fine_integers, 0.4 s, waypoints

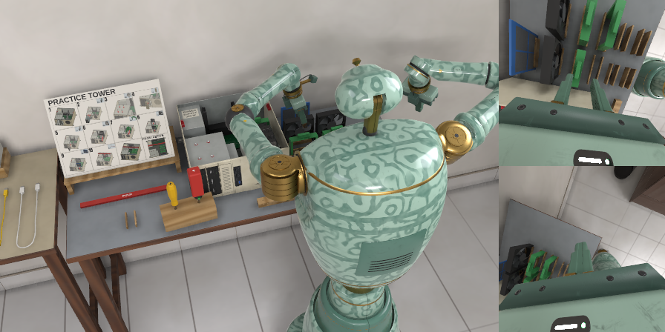R 386 -338 1080, 20 -27 -94, -82 -58 -1, 0. L 566 25 983, 0 -26 -97, -100 -1 0, 34. Base. Camera -878 482 2238, 70 -12 -70, -22 -97 -6
38640,-33803,107987,26259,-13579,4568,0,56618,2475,98296,20921,-20732,2673,3376,0,0,0

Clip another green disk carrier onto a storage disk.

38637,-33788,107985,26260,-13578,4569,0,50264,-11333,92686,20908,-20781,2716,3376,5,-10,-1
